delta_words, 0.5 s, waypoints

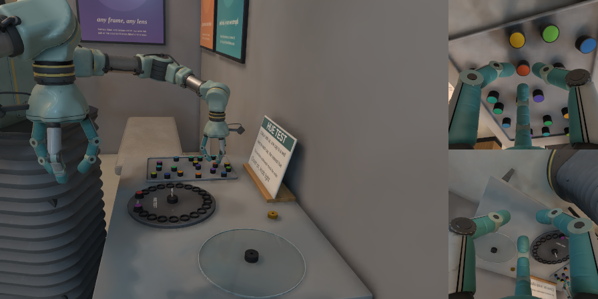R -266 237 544, 0 100 0, -21 0 98, 39, tips 0 -28 147, 24 14 147, -24 14 147. L -12 451 1189, 0 100 -1, 46 -1 -89, 28, tips 0 22 146, 19 -11 146, -19 -11 146. Base. Camera 491, 1 33 94, 100 -5 0

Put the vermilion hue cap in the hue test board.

R right 0 open 1i500500500m500500500 L left 1 down 19 ccw 3 close 7t500496500i497502500m503502500 B500500500
